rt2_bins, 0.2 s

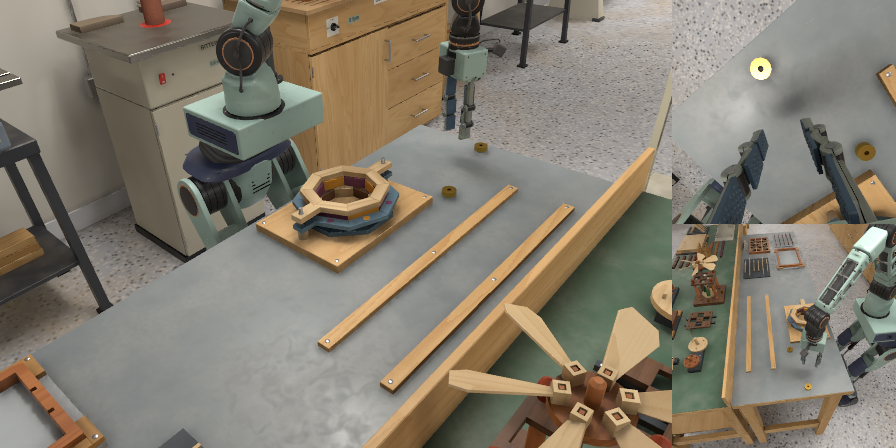R 431 264 94, 0 -1 -100, 93 -37 0, 46. Base. Camera 1081 -785 662, -59 58 -56, 73 68 -5

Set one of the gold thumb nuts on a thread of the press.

0 138 165 120 128 129 150 170 128 128 128
